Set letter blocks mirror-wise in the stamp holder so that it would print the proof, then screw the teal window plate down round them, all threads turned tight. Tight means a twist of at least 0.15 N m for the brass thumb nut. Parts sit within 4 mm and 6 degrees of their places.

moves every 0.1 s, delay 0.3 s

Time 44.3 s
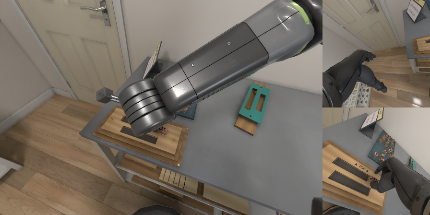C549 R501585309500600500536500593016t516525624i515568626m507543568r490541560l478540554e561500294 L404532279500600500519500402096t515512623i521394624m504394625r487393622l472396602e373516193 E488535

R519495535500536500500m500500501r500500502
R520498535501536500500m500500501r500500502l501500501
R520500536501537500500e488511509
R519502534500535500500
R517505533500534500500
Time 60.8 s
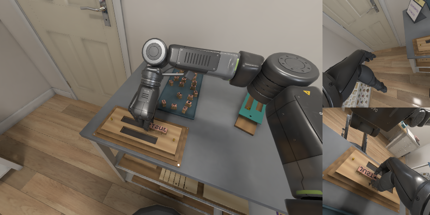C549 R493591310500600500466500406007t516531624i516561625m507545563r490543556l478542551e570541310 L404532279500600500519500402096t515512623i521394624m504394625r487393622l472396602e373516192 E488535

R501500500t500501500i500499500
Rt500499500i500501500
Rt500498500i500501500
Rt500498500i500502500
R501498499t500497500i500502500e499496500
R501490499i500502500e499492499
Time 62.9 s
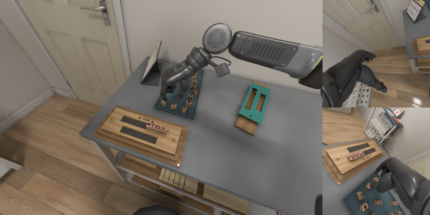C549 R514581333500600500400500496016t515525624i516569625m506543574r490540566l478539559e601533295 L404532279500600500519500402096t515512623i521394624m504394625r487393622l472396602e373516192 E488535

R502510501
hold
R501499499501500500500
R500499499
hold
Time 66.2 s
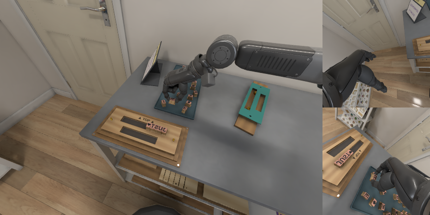C549 R513583333500600500408500538006t515531624i516561625m506543571r490540562l479539556e605529290 L404532279500600500519500402096t515512623i521394624m504394625r487393622l472396602e373516192 E488535

R480494482500536500500m500500497r500501497l500500498e472491514
R479496480500539501500e462490517
R478497479500541501500m500500497l500501498e449480515
R477498478500543500500e436474511
R477500478500542500500m500501498r499501499e431474506
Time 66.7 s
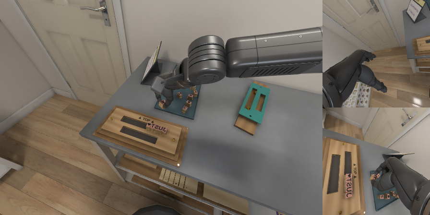C549 R503579325501600500447500585006t515531624i516561625m507543566r490540558l479540553e595515291 L404532279500600500519500402096t515512623i521394624m504394625r487393622l472396602e373516192 E488535

R479505479500539500500
R483507483500533500500
R488511487500525500500m500501499r500502499l500501499
R493515492500515500500
R498518496500507500500
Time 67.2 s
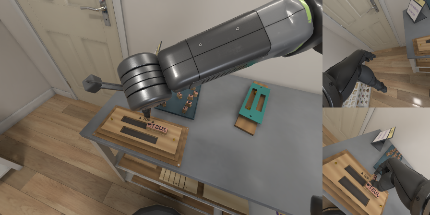C549 R493580315500600500509500600006t515531624i516561625m507544564r490541557l478541552e566504296 L404532279500600500519500402096t515512623i521394624m504394625r487393622l472396602e373516192 E488535

R500512499
hold
hold
R501499499
hold
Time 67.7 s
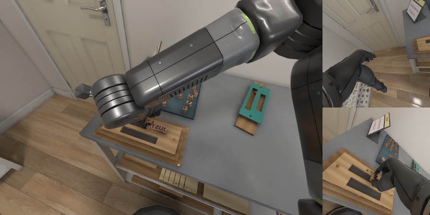C549 R489587312500600500534499594007t515531624i516561625m507545563r490543556l478542551e552506298 L404532279500600500519500402096t515512623i521394624m504394625r487393622l472396602e373516192 E488535

hold
R502500499
R503501499500501500500
R504503498500502500500
R504503498
R503503499
R502503499
R501504499
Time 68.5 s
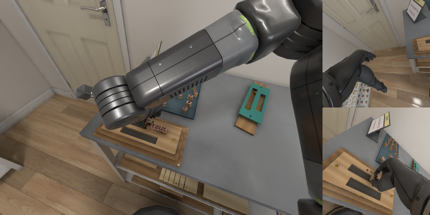C549 R490588311500600500535500594007t515531624i516561625m507545563r490543556l478542551e552507299 L404532279500600500519500402096t515512623i521394624m504394625r487393622l472396602e373516192 E488535

R501504499
R501503500
hold
hold
R501499499
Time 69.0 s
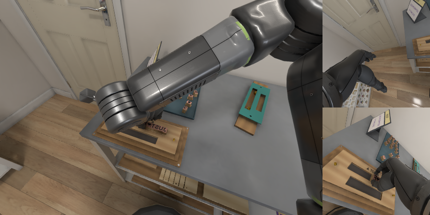C549 R490590311501600500535500594007t515531624i516561625m507545563r490543556l478542551e551508299 L404532279500600500519500402096t515512623i521394624m504394625r487393622l472396602e373516192 E488535

hold
Rt502511497i501491498
Rt500504499i500497499
R501500499t500499500i500500499
Rt500498500i500501500
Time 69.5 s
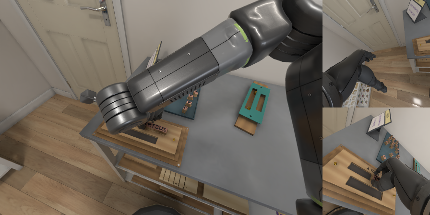C549 R490591311500600500535500594007t515531624i516561625m507545563r490543556l478542551e551508299 L404532279500600500519500402096t515512623i521394624m504394625r487393622l472396602e373516192 E488535

Rt500498500i500501500
Rt500498500i500502500
R501498500t500498500i500502500
R501489500t500498500i500502500m500500502r500499501l500499501e500493495
R501478500t500498500i500503500m500499505r500500503l501498504
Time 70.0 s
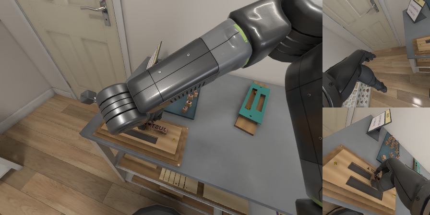C549 R490591311500600500535500594010t515529624i516563625m507545563r490543556l478542551e551508299 L404532279500600500519500402096t515512623i521394624m504394625r487393622l472396602e373516192 E488535

R501464501t500498501m500500506r500498506l500499503
R503454503500499500500i499502501m500500506r500499503l501498505
R508451516500494500500r500497504l500500503
R514455530499489500500t500499500r500498504l500500503e536492492
R519465543500485500500m499500502l500500502e541501496
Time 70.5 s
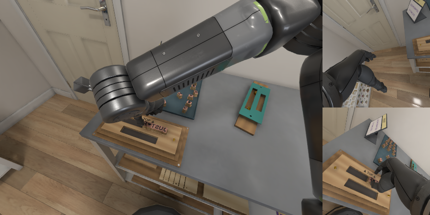C549 R490583312500600500535500594014t515526624i516567625m507544567r490542559l478541554e554504297 L404532279500600500519500402096t515512623i521394624m504394625r487393622l472396602e373516192 E488535

R522474550500483501500i500500499e540510500
R523484554500481500500m500500502r500501501e538518504
R524490556501480500500i500501500r500501501l501500501e533520504
R524497556501480500500m500500501r500501501e528524506
R524502556501480500500m500499501e523526507
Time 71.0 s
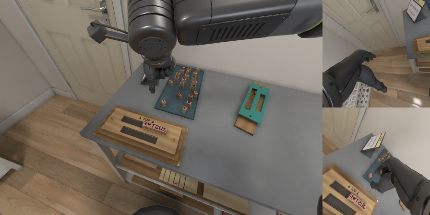C549 R498562331500600499512501599016t515525624i515568625m506545572r490539565l478540558e571503294 L404532279500600500519500402096t515512623i521394624m504394625r487393622l472396602e373516193 E488535

R524508556501480501500l500499501e518527508
R524516555501480501500i500499500m500499501e511529511
R521526550501482500500
R518535542501485500500
R512542528501490501500
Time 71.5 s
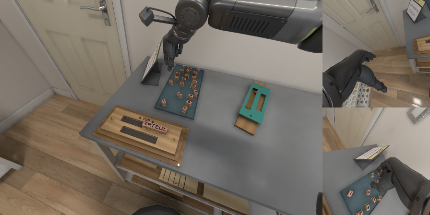C549 R509562358500600499480501598017t515525624i515569625m506544573r490540566l479540559e585514296 L404532279500600500519500402096t515512623i521394624m504394625r487393622l472396602e373516192 E488535

R505543513500495501500
R501537503e500514504
R500527500e499509503
R500515499501500500500
hold
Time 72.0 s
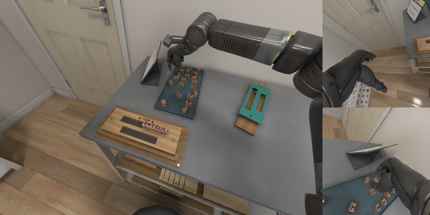C549 R517582376500600499458501591016t515525624i515569625m506543574r490540566l479539560e587530302 L404532279500600500519500402096t515512623i521394624m504394625r487393622l472396602e373516192 E488535

R500499499
hold
hold
hold
R501504499
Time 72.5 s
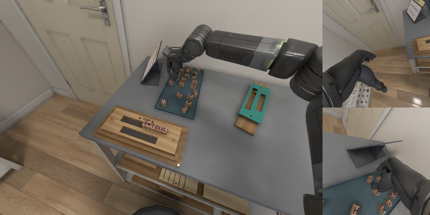C549 R517588376500600500458500591016t515525624i515569625m506543574r490540566l479539560e587532302 L404532279500600500519500402096t515512623i521394624m504394625r487393622l472396602e373516192 E488535

R501510499500501500500
R501513499
R500511499
R500507499
R501504499
hold
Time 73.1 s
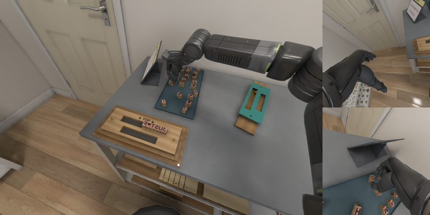C549 R517591376500600500459500591016t515525624i515569625m506543574r490540566l479539560e587533303 L404532279500600500519500402096t515512623i521394624m504394625r487393622l472396602e373516192 E488535

hold
hold
R501500500t500505500i500495500
hold
R500500499t500505500i500494500
Rt500505500i500495500
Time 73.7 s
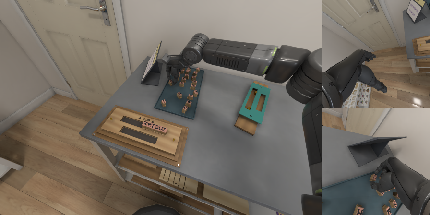C549 R517594376500600500459500591016t515525624i515569625m506543574r490540566l479539560e587535303 L404532279500600500519500402096t515512623i521394624m504394625r487393622l472396602e373516192 E488535

Rt500504499i500496499l500500499
Rt501509497i501491497m500500498r500500498l500501498
Rt501513496i502486495m500500497r500500497l501500497
R501497499m500500497r500500497l501501497
R501488499t501513496i502487496m500500497r500500497
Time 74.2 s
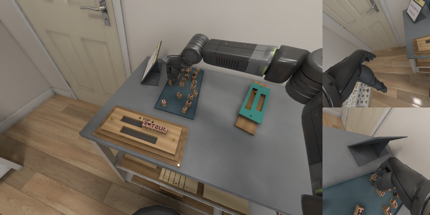C549 R517594376500600500459500591007t515531625i515563626m506543574r490540566l479539560e587535303 L404532279500600500519500402096t515512623i521394624m504394625r487393622l472396602e373516192 E488535

R501476499m500500497r500500497l501500498
R500461499500501500500m500500497r500500497l500500498e499482495
R499450495500502500500e497475494
R492446483500506500500m500500497r500501497l500500498
R485449469500510500500
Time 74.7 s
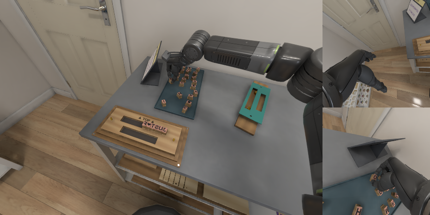C549 R517591376500600500459500591006t515532624i515561625m507544570r490540562l479540556e587533303 L404532279500600500519500402096t515512623i521394624m504394625r487393622l472396602e373516192 E488535

R479459456500514500500m500500497r500501498l500501498
R477470448500517500500e490468489
R475480444500519500500m500501498r499501498e483468490
R473486442500519500500e478470491
R473494442499519500500m500501498r500501499l500501499e471474494
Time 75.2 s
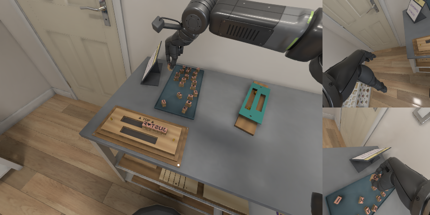C549 R511566365500600500472500596006t515532624i515562625m507544566r490541558l479540553e586519298 L404532279500600500519500402096t515512623i521394624m504394625r487393622l472396602e373516192 E488535

R473500442499520500500e464475494
R473508442499520500500
R474516442499519500500
R477526449499517500500
R481536458499514500500e455499502
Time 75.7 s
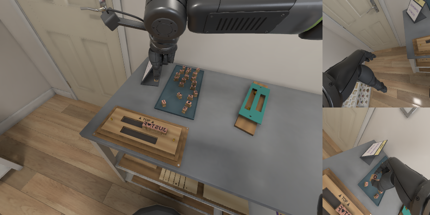C549 R499560339500600501502499600006t515532624i515562625m507545563r490542556l478542551e574504294 L404532279500600500519500402096t515512623i521394624m504394625r487393622l472396602e373516192 E488535

R488543473499509500500e465507506
R495544487499504500500e476514509
R500538496
R501527499
R501513499500500500500
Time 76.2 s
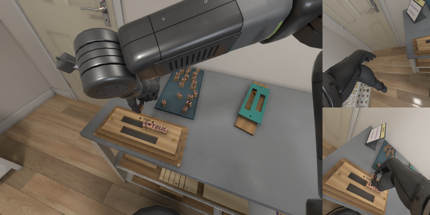C549 R486575314500600501533499595006t515532624i515562625m507545562r490542556l478542551e553501295 L404532279500600500519500402096t515512623i521394624m504394625r487393622l472396602e374516193 E488535

R501504498
hold
hold
hold
R502500500
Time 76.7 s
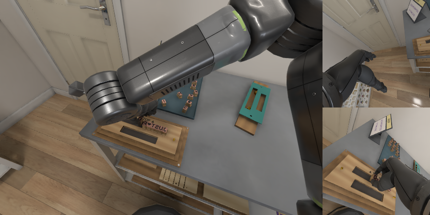C549 R486587312500600500534500594006t515532624i515562625m507545562r490542556l478542551e549506298 L404532279500600500519500402096t515512623i521394624m504394625r487393622l472396602e373516192 E488535

R503501499500501500500
R504503498
R503504498
R502504499
R501503499
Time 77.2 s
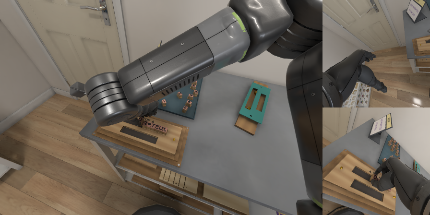C549 R486587312500600500534500594006t515532624i515562625m507545562r490542556l478542551e549506298 L404532279500600500519500402096t515512623i521394624m504394625r487393622l472396602e373516192 E488535

R501503499
R501504499
R501503499
hold
hold
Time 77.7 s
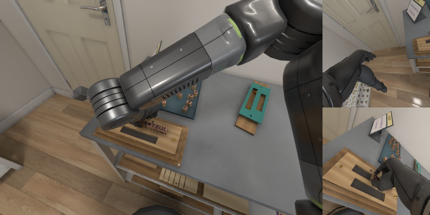C549 R487590312500600500535500594006t515532624i515562625m507545562r490542556l478542551e549507299 L404532279500600500519500402096t515512623i521394624m504394625r487393622l472396602e373516192 E488535

hold
R501500499t501506498i501493498
Rt500499500i500499500
Ri500501500
Rt500499500i500502500
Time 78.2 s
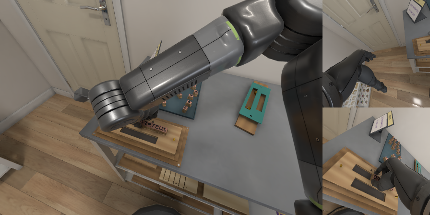C549 R487591312500600500534500594006t515532624i515562625m507545562r490542556l478542551e548508299 L404532279500600500519500402096t515512623i521394624m504394625r487393622l472396602e373516192 E488535

Rt500498500i500502500
R501498499t500497500i500502500
R501490500t500496500i500504500m500499504r500500503l501498502
R502481501500499500500m500498507r500499504l500499503
R505479506500495500500t501497501m500499509r500497504l501498506
R509482512500490500500r500499505e522492496
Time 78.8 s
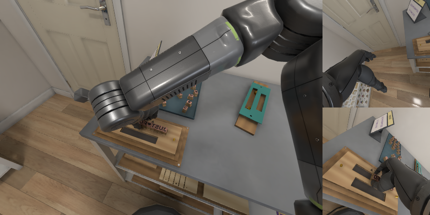C549 R487590312500600500534500594012t515528624i515566626m507545563r490542556l478542551e548508299 L404532279500600500519500402096t515512623i521394624m504394625r487393622l472396602e373516192 E488535

R516486521500483501500t500499500m499501504r500499504l500500503
R522488529501476501500r500501503l500500502
R526491534500472500500m500500502r500500502l500500502
R527493537500469500500r500500502e559517497
R528495538500468500500m500500501e556520494
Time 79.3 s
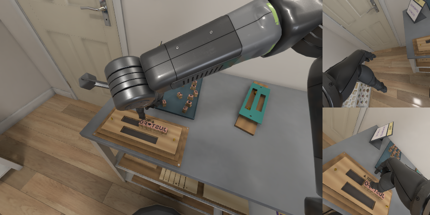C549 R491582319500600500517500599016t515525624i515569626m506544572r490540563l478540557e559505298 L404532279500600500519500402096t515512623i521394624m504394625r487393622l472396602e374516193 E488535

R528496537501468500500e550524493
R528497538501468500500e544526493
R527498538500468501500e535526494
R526499536500469501500
R526500535501470500500
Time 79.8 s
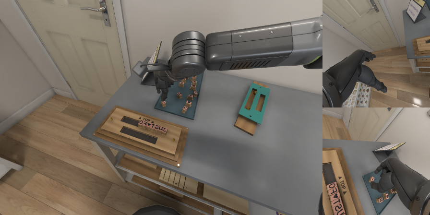C549 R503580336501600499467501594016t515525624i515569626m506543574r490540565l479539559e587515295 L404532279500600500519500402096t515512623i521394624m504394625r487393622l472396602e373516192 E488535

R526500536502470500500e510535506
R526502535501470500500
R526505535500470500500
R524506534500470500500
R521507529501474500500
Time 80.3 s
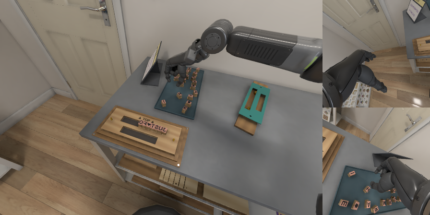C549 R516580355500600500423500564016t515525624i515569626m506543574r490540565l479539559e599529295 L404532279500600500519500402096t515512623i521394624m504394625r487393622l472396602e373516192 E488535

R517508523501479500500
R512511515501486500500
R507514508501492500500
R503511503
hold
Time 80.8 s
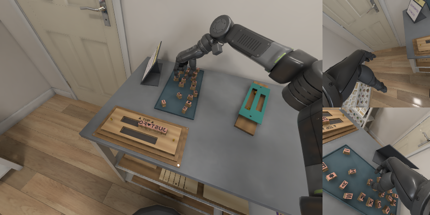C549 R529584372500600499402500519016t515525624i515569626m506543574r490540565l479539559e590541303 L404532279500600500519500402096t515512623i521394624m504394625r487393622l472396602e373516192 E488535

hold
R501499499
R501499499
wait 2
R501504499
R501510499
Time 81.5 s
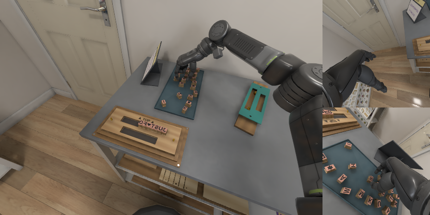C549 R530588374500600500401500514016t515525624i515569626m506543574r490540565l479539559e588544304 L404532279500600500519500402096t515512623i521394624m504394625r487393622l472396602e373516192 E488535

R501512499
R501510500
R501508499
R501505499
hold
hold
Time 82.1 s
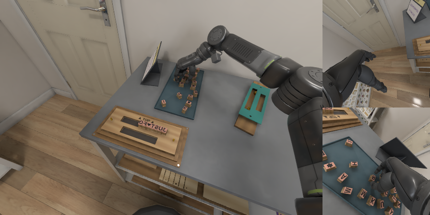C549 R530592374500600500401500514016t515525624i515569626m506543574r490540565l479539559e588547304 L404532279500600500519500402096t515512623i521394624m504394625r487393622l472396602e373516192 E488535

hold
Rt500504500i500494500
R500500499
Rt500504500i500494500
Rt500504500i500496499
Ri500497500
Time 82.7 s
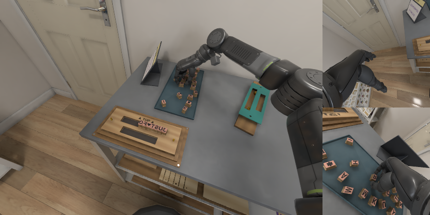C549 R530594374500600500401500515015t515526624i515568626m506543574r490540565l479539559e588547304 L404532279500600500519500402096t515512623i521394624m504394625r487393622l472396602e373516192 E488535

Rt500499500
Rt501504499i501493498m500500499
R501497499t501510497i502488496m500500497r500500497l500500497
R501489500t501514496i502487495l501500497e497492501
R500480499500499500500t501514496m500500497r500500497
R496475493500496500500t501515496i502488496m500500497r500500497l501501498
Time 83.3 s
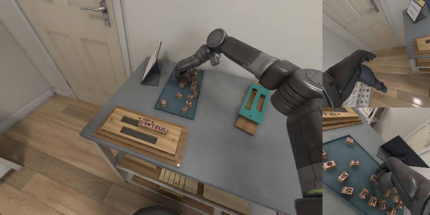C549 R530594374500600500401500515008t515529624i516561626m506544574r490540565l479539559e588548304 L404532279500600500519500402096t515512623i521394624m504394625r487393622l472396602e373516192 E488535

R490477486500491500500m500500497l500500498
R481480475500484500500m500500497r500500497l500500498
R474483465500478500500i502487496m500500497r499500497l500500498
R469487459500474500500e492493503
R467489457500472500500t502513496m500500497r500501498l500501498
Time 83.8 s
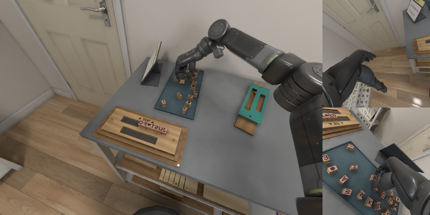C549 R528586372500600500400500509006t515530624i516560625m506544569r491540561l479540555e587543304 L404532279500600500519500402096t515512623i521394624m504394625r487393622l472396602e373516192 E488535

R466493455499472500500
R466493454499471500500
R467496455499471500500m500501498r499501499l500501499e478498506
R466497455500471500500e474496507
R466499455500471500500
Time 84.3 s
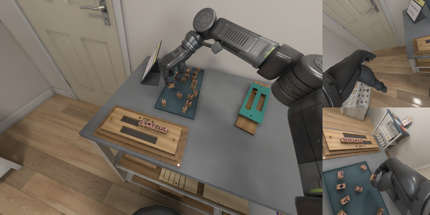C549 R512579351500600501407500464006t515531624i516560625m506544565r490541557l479541552e583540306 L404532279500600500519500402096t515512623i521394624m504394625r487393622l472396602e373516192 E488535

R467501455499472500500r500502499l500500499
R468503457499473500500
R471505462500475500500e468502504
R477508469500480500500e472503503
R484510476500485500500e479504502
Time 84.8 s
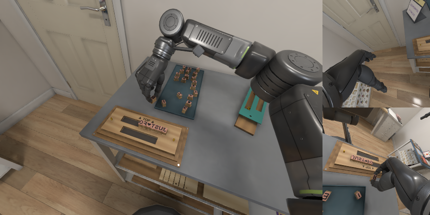C549 R494579328500600500438500422007t515531624i516560625m506545563r490542556l478542551e570540309 L404532279500600500519500402096t515512623i521394624m504394625r487393622l472396602e373516192 E488535

R491515486499491500500e488508501
R497516494
R500511499
R501504499500500501500
hold
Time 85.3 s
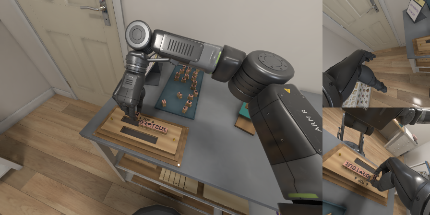C549 R483584314501600500466500406007t515531624i516561625m506545563r490543556l478542551e558542311 L404532279500600500519500402096t515512623i521394624m504394625r487393622l472396602e373516192 E488535

hold
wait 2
R502499499
R503501498500501500500
R504502497
R503503498
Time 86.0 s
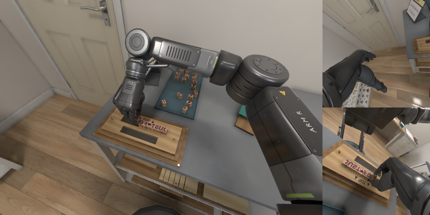C549 R482587314500600500467500406007t515531624i516560625m506545563r490543556l478542551e558544311 L404532279500600500519500402096t515512623i521394624m504394625r487393622l472396602e373516192 E488535

R502503499
R502503499
R502503499
R501504499
R501503499
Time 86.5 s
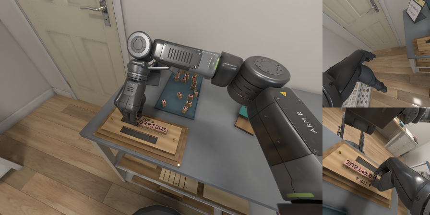C549 R483589313500600500466500406007t515531624i516560625m506545563r490543556l478542551e559545311 L404532279500600500519500402096t515512623i521394624m504394625r487393622l472396602e373516192 E488535

hold
hold
hold
R501499500t501507498i501493498
R501500500t500501500i500499500
Rt500499500i500501500
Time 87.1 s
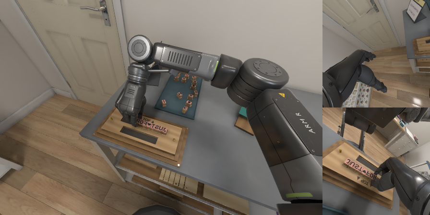C549 R483590313500600500466500406007t515531624i516561625m506545563r490543556l478542551e560546311 L404532279500600500519500402096t515512623i521394624m504394625r487393622l472396602e373516192 E488535

Rt500498500i500501500
Rt500498500i500502500
R501497499t500497500i500502500
R501488499t500496500i500506499m500498503r500498504l500499503
R501476499t500497500m500498505r500499503
R501465500500501500500i499504500m500499509r500498507l501498506e497480498
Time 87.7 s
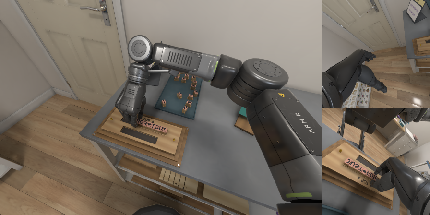C549 R483591313500600500466500406010t515528624i516563626m506545563r490543556l478542551e560546311 L404532279500600500519500402096t515512623i521394624m504394625r487393622l472396602e373516192 E488535

R503460503500503500500m500500506r500500504l501500504e499477497
R508460512500511499500m500501505r500500504e507479496
R514465523500520499500m500500502r500500502l500500502e515483496
R519472532499528498500m500500502r500500502e520486496
R522477537498533498500e523489495
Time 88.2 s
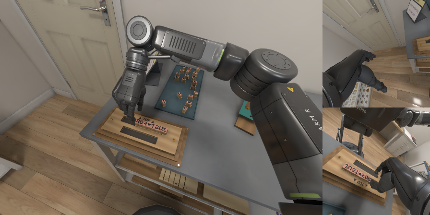C549 R484578314500600500464500407016t515525624i515569625m507543571r490541562l478540556e559539311 L404532279500600500519500402096t515512623i521394624m504394625r487393622l472396602e373516192 E488535

R522483540498535498500r500499501l500500501e523492494
R522486540499535499500r500499501e521493495
R523490540499535499500e520494495
R524492540498535499500l501499501e520496494
R524493541498535499500r500500501e516494494
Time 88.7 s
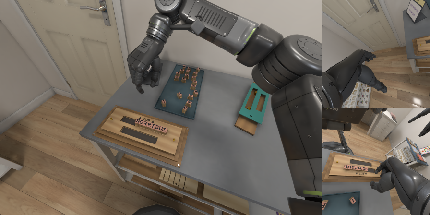C549 R493565330503600497424500435016t515525624i515569626m507543574r490541565l478540558e569532308 L404532279500600500519500402096t515512623i521394624m504394625r487393622l472396602e373516192 E488535

R524494540498535500500
R523495540499535500500
R524498541498536500500
R523499540498535501500e508494496
R524500540498535501500
